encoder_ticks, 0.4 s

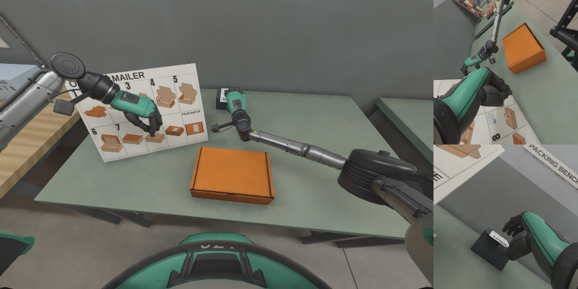R joints 57 28 -80 80 -48 -46 109, 677 -52 934, 82 11 -57, 56 11 82, 34, tips 15 22 124, 21 71 125, 4 72 125, -12 72 121, -27 74 109. L joints 42 59 -30 110 99 -84 -48, 422 208 997, 0 0 -100, -9 100 0, 0, tips 13 -51 121, 22 -49 125, 2 -49 125, -13 -51 122, -27 -53 109. Torso joints 291. Base. Head 0 48. Camera 112 0 1338, 61 0 -79, 0 -100 0
2694,2372,1143,2961,1501,1526,3293,34,15,22,124,21,71,125,4,72,125,-12,72,121,-27,74,109,2530,2724,1704,3295,3170,1095,1505,0,13,-51,121,22,-49,125,2,-49,125,-13,-51,122,-27,-53,109,291,0,0,2048,2048,2593

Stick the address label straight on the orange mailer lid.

2698,2337,1147,2882,1466,1558,3337,34,15,22,124,21,71,125,4,72,125,-13,72,121,-27,74,109,2530,2725,1704,3295,3171,1095,1505,0,19,-74,107,19,-32,117,4,-41,120,-13,-51,122,-27,-54,109,291,0,0,2048,2047,2593
